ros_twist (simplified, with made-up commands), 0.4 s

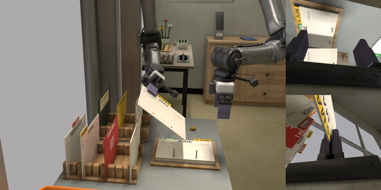R 387 -176 236, 99 0 -15, 12 64 76, 2. L 472 69 216, 0 0 -100, 100 -3 0, 94. Camera 1449 -102 593, -94 -9 -32, -10 100 0

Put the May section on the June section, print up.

right_twist: {linear: {x: -0.021, y: 0.084, z: -0.152}, angular: {x: 0.68, y: 0.04, z: -0.25}}
right_gripper: {position: 0.000}
left_twist: {linear: {x: 0.000, y: 0.000, z: 0.000}, angular: {x: 0.00, y: 0.00, z: 0.00}}
left_gripper: {position: 0.094}
